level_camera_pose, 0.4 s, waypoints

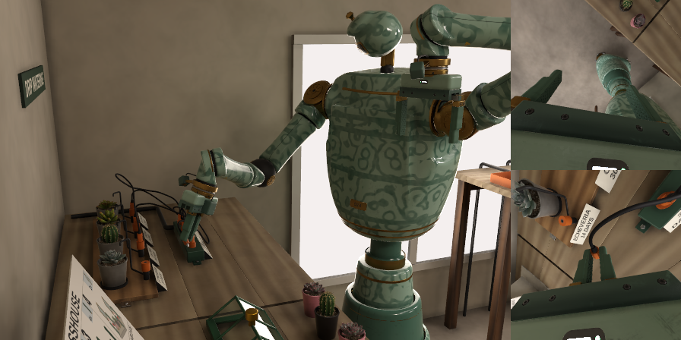R -188 498 1226, -35 92 -20, 43 35 84, 13. L 353 182 1001, 0 100 0, -64 0 77, 110. Base. Camera 613, 0 25 97, 100 1 0
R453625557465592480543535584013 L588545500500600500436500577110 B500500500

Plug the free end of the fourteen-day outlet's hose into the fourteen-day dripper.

R444621552445582483510527596000
